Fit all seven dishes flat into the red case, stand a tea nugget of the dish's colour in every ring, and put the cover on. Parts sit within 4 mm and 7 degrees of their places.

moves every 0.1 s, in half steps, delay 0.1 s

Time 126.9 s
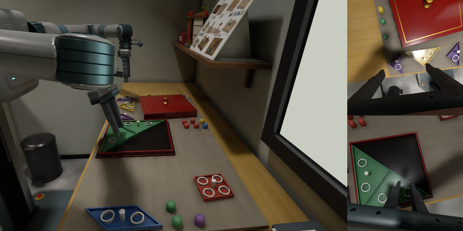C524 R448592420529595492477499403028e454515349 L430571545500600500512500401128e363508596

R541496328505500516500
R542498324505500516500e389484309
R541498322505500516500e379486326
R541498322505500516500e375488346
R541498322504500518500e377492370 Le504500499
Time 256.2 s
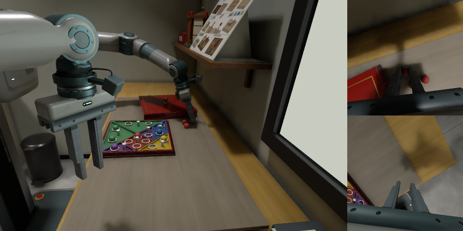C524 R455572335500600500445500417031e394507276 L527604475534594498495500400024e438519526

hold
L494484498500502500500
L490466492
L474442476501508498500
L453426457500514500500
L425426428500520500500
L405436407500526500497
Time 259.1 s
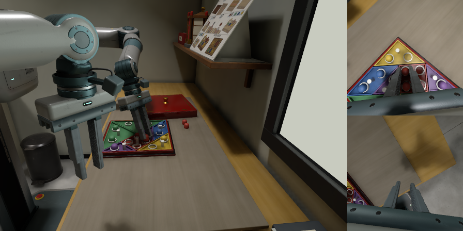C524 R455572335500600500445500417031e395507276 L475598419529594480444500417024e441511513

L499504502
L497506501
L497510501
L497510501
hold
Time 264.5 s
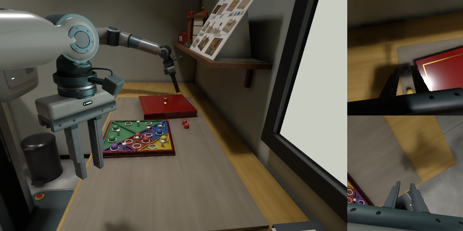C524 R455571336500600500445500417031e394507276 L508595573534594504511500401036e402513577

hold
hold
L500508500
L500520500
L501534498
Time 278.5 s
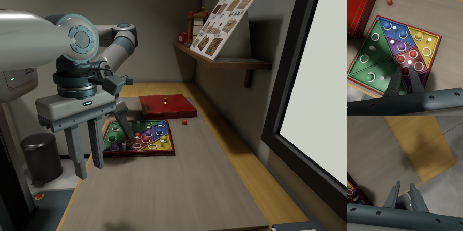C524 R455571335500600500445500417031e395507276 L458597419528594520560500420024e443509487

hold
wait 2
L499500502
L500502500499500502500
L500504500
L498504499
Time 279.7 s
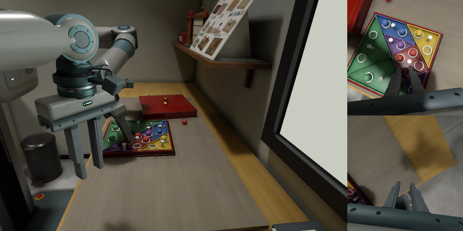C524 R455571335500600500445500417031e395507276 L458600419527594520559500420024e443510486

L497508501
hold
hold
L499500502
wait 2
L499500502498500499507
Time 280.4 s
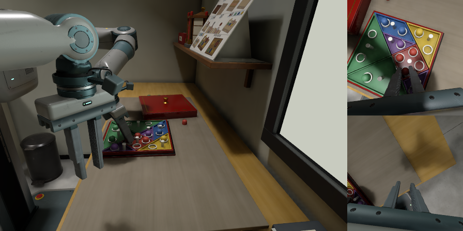C524 R455571335500600500445500417031e395507276 L458601419527594520559500419024e443512486

hold
hold
hold
L497490501
L497478501
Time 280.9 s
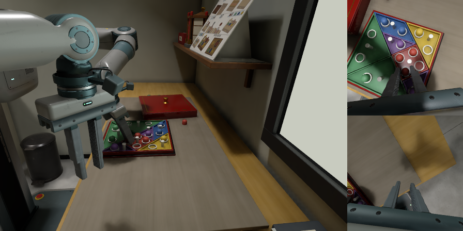C524 R455571335500600500445500417031e395507276 L458602419527594520559499419031e443512487

L502462507
L512448515
L531448532499500502505
L555460555
L579474577499500504500
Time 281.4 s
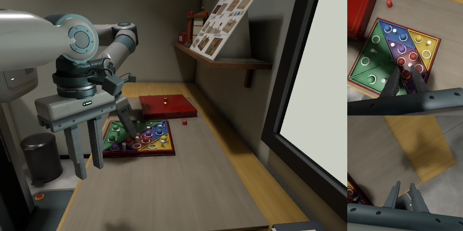C524 R455571335500600500445500417031e395507276 L461594421527594519559500419036e443507489

L599488595497500503500
L612494605496500505500
L617496611
L618498612497500503500
L620498614497500503500
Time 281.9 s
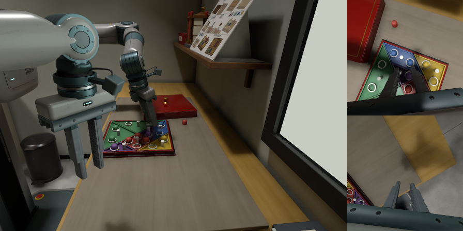C524 R455571336500600500445500417031e395507276 L481592440524595518559500419036e442506506

L620498614497500503500
L622496615497500503500
L615500611497500503500
L607506602497500503500
L588514584497500501500
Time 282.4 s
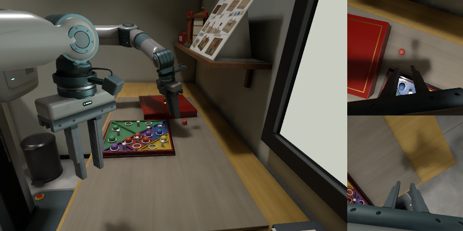C524 R455571335500600500445500417031e394507276 L505592462521597516559500420036e440508518

L564518562
L539516541498500499500
L518510521
hold
hold
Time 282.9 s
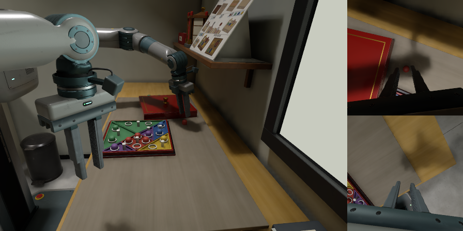C524 R455571335500600500445500417031e394507276 L516595473519597514559500420036e440512519

L499498502
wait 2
L498510499
L499520497500498500500
L499534497
L500540500
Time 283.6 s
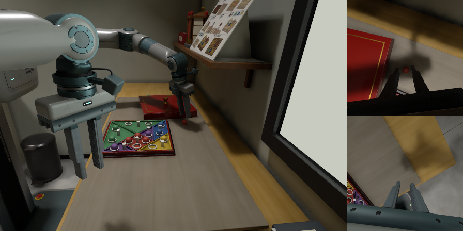C524 R455571335500600500445500417031e394507276 L516597473520597514560500420036e440513519

L498540499
L497532501
L497522501
hold
L497506501
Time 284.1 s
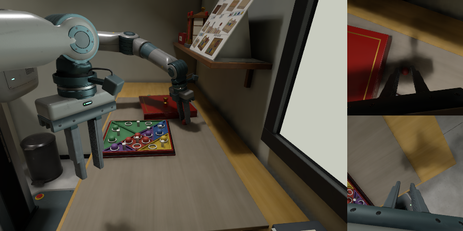C524 R455571335500600500445500417031e394507276 L516604472519597515560500420036e441517517

hold
L497500501500500500486
hold
hold
hold
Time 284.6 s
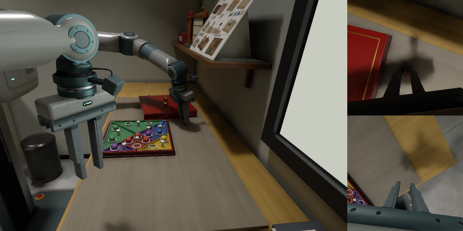C524 R455571335500600500445500417031e394507276 L516605472519597515560500420024e441518517

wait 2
L494482498
L490466492500498500500
L477442475500494500500
L457426454500490500500
L433426424500484500500
L414438399500480500500e509456454
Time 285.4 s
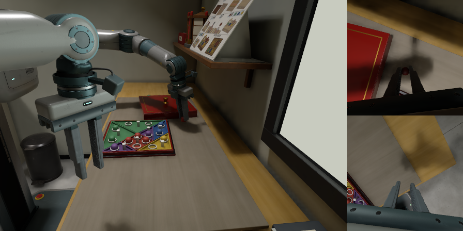C524 R455571335500600500445500417031e394507276 L514598469519597515562500422024e441514517

L400462384500476500500e510464440
L394480376500474500500e510476427
L390492374500474500500e511492417
L389498372500474500500
L389498372500474500500
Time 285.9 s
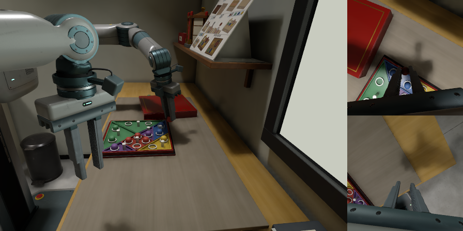C524 R455572335500600500445500417031e394508276 L496590446517597518573500432024e442506507

L389498372500474500500
L392500375500474500500
L400506384499476502500
L416522406499480502500
L437538430500486500500
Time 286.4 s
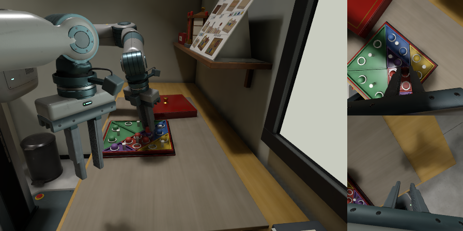C524 R455571335500600500445500417031e395507276 L475591421514597521584500446024e443507487

L462542457500490500500
L480538478
L490526492
L494512498498500499500
hold
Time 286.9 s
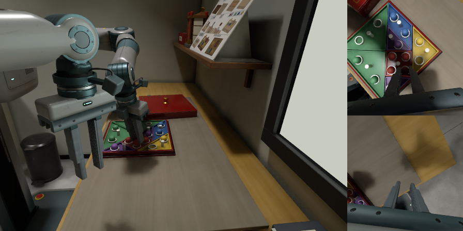C524 R455571335500600500445500417031e395507276 L467598411512597522588500452024e442512478

hold
hold
L497500503
L496502505499500502500
L496504505
hold
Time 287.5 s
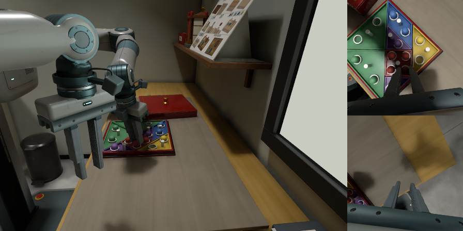C524 R455571335500600500445500417031e395507276 L467599411512597522588500452024e442513478

L499504504
L499504502
L497506501
L497508501
L497510501
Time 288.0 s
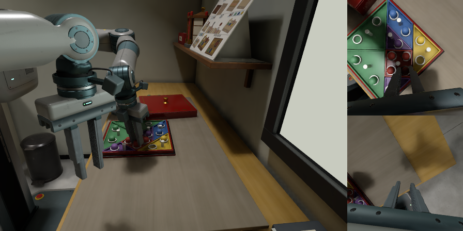C524 R455571335500600500445500417031e395507276 L467600412511597522588500452024e442514478

L497510501
L497508501
hold
hold
L497500501500500500507
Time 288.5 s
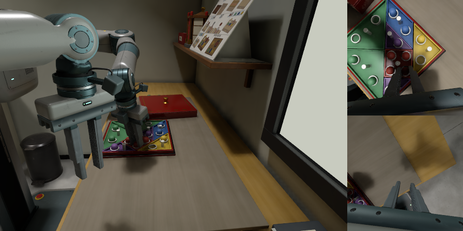C524 R455571335500600500445500417031e395507276 L467602412511597522588500452024e442515478

hold
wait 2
L499496502
L499484502
L499468504
L499442510
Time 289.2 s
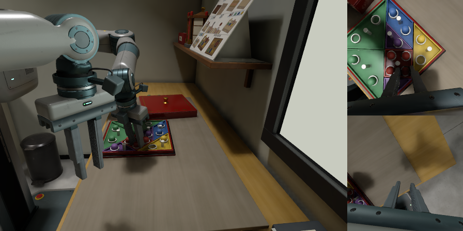C524 R455572335500600500445500417031e395507276 L467602411511597522588501452031e442515478

L499426521498500499505
L505422548
L509432579497502501500
L516454615495502503500
L519474644494502504500
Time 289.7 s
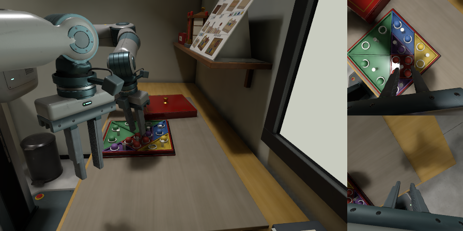C524 R455571335500600500445500417031e395507276 L467589417512597521588500452036e443506485

L521490661494502504500
L521496668494502504500
L521498670494502504500
L521498670494502504500
L521498670494502504500
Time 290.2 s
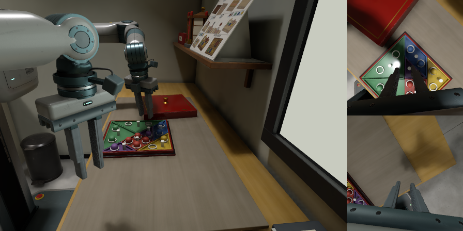C524 R455571336500600500445500417031e395507276 L472586447510598516587500450036e440504516

L523498670494502504500
L522498672494502504500e441502632
L522498672494502504500e434498626
L522498672494502504500
L523498670494502504500
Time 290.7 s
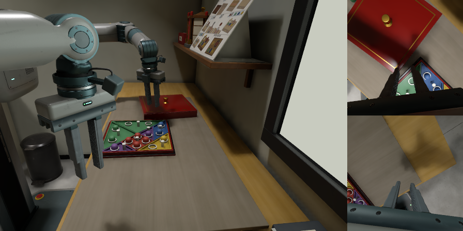C524 R455571335500600500445500417031e394507276 L477586481507599512586500449036e429504545

L523498670494502504500
L523500670495504503500
L522498672495504503500
L522498672495502503500
L522498672495502503500e445508555
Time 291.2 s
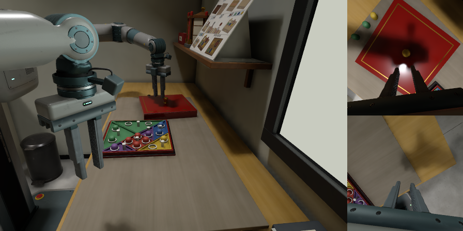C524 R455571335500600500445500417031e394507276 L481586515504600507585500447036e415506565

L523500670495502503500e453510545
L523504670495502503500e463510534
L521512668493502502500e475518525
L520532659495502503500e485528514
L518548639495502503500e497532503
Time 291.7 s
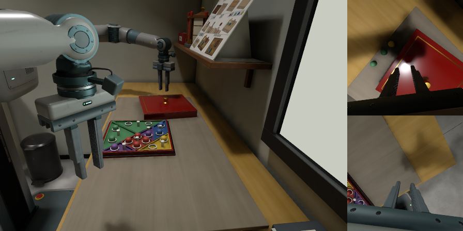C524 R455571336500600500445500417031e394507276 L486587548502600503584500446036e405508575

L514552608497502501500
L509544575
L504528544
hold
hold
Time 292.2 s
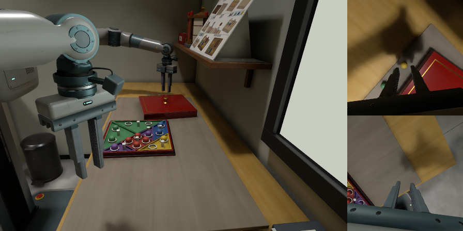C524 R455571336500600500445500417031e394507276 L489596569500600500583500445036e405513575

hold
L498500499500500500500
hold
hold
L498508499
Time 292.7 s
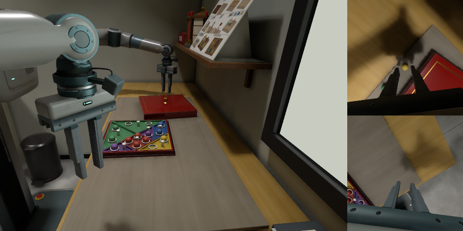C524 R455571336500600500445500417031e394507276 L489597570500600500583500445036e405514575

L496518499
L496532501
L496538501
L497538501
L498532499
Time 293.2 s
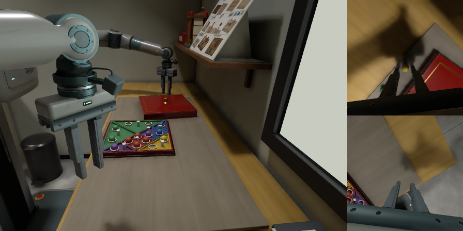C524 R455571336500600500445500417031e394507276 L489602570500600500583500445036e405516575

L498520499
L498512499
hold
L498502499
hold
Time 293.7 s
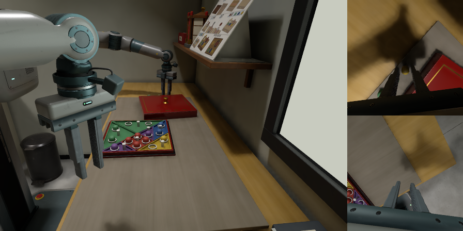C524 R455571336500600500445500417031e394507276 L489605570500600500583500445036e405518574

L498498499500500500486
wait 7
L498498499
hold
hold
L497482497
